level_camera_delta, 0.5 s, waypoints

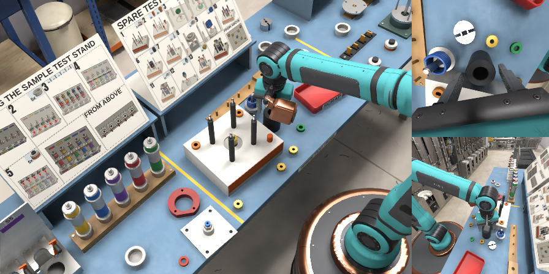R 128 1137 937, 0 100 0, 95 0 -33, 72. Camera 1216, -6 80 60, 100 7 0

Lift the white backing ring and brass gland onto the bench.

R486386488500507500472
